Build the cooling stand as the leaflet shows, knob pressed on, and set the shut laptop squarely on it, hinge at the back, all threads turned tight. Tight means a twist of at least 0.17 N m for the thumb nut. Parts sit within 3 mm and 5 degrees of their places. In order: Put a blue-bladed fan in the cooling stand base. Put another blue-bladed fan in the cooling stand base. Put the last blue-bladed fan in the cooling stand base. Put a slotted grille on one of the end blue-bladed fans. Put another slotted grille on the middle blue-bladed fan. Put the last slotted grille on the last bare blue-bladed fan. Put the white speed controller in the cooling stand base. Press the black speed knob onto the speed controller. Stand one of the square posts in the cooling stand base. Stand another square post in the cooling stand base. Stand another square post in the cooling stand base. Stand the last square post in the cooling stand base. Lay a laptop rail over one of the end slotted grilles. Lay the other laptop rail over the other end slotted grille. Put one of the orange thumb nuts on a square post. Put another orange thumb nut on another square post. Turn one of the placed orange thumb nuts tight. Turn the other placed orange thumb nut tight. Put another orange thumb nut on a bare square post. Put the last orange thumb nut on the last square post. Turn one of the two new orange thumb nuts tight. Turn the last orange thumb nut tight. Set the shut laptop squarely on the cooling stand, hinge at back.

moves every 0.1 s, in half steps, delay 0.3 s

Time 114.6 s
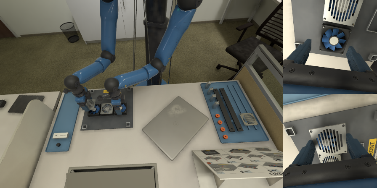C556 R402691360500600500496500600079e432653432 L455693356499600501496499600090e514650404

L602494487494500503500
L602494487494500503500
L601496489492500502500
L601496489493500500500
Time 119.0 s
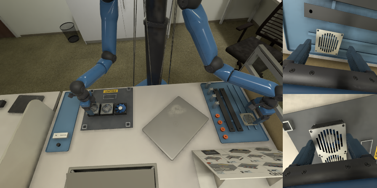C556 R406698357500600501496499600079e434653430 L650696338500600500495500600090e591642392

R500512500
R500508500
hold
hold
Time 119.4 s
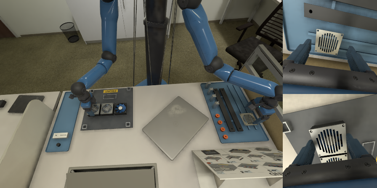C556 R406701357500600501496499600079e434653430 L650696338500600500495500600090e591642392

R500502500500500500511
hold
hold
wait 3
R496486502500504500500 L502500497
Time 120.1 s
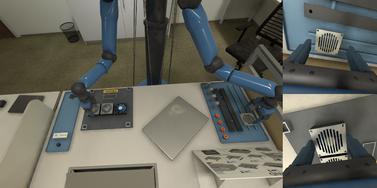C556 R406701357500600500496500600079e434653431 L650696338500600500495500600090e591642392

R492464507500514500500 L507504492
R481460512500532500500 L509504492
R466476522500556500500
R458492529502570501500 L500500500
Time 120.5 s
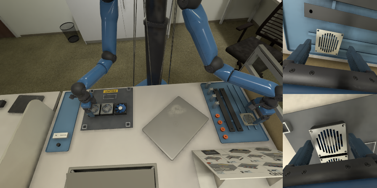C556 R406700357500600501497499600090e434653431 L650696337500600500495500600090e592642392

R455500530502574501500
R455500530500574500500
R455500530500574500500
R456500528499574502500
